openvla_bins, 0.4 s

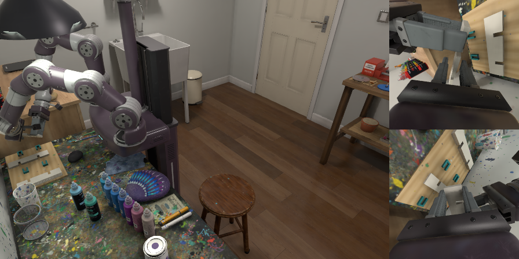R -736 18 1239, -5 98 -21, 11 -21 -97, 39. L -795 17 1215, -35 18 92, -5 98 -21, 30. Base. Camera 829, 0 -83 -56

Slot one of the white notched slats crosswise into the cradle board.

128 128 128 128 128 128 85 128 128 127 128 129 127 0 128 128 128
